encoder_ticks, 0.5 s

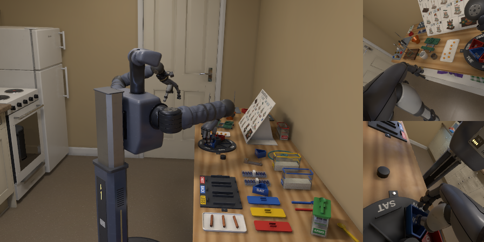R joints 94 12 -109 62 129 -106 -135, 499 -93 43, -6 -3 -100, -100 -7 6, 15, tips 15 32 124, 24 62 126, 7 62 125, -10 40 66, -21 39 59. L joints 98 55 -66 126 77 -99 66, 460 200 254, 0 0 -100, -100 0 0, 96, tips 15 12 123, 23 -106 124, 6 -106 125, -10 -40 66, -21 -39 60. Torso joints 650. Base. Camera -924 -1321 744, 66 69 -29, 72 -69 3
3112,2183,807,2752,3514,839,507,15,15,32,124,24,62,126,7,62,125,-10,40,66,-21,39,59,3166,2679,1301,3479,2926,918,2799,96,15,12,123,23,-106,124,6,-106,125,-10,-40,66,-21,-39,60,650,0,0,2048

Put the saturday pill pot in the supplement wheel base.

3172,2366,833,2924,3582,898,696,15,15,33,124,24,62,126,7,62,125,-10,40,66,-21,39,59,3164,2678,1299,3483,2923,918,2802,96,15,12,123,23,-106,124,6,-106,125,-10,-40,66,-21,-39,60,652,0,0,2048
